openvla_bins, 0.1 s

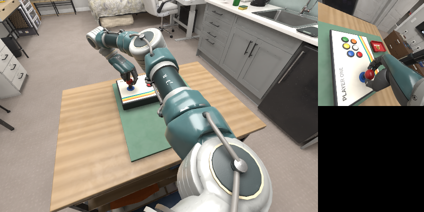R -149 -127 716, 0 67 74, 92 30 -27, 28, tips 15 25 124, 23 69 125, 5 69 125, -10 43 56, -22 42 51. Head -56 47. Camera 556, 0 -68 -74

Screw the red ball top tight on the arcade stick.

128 128 128 129 106 105 81 128 127 128 128 129 128 128 129 128 128 128 128 128 128 128 128 128
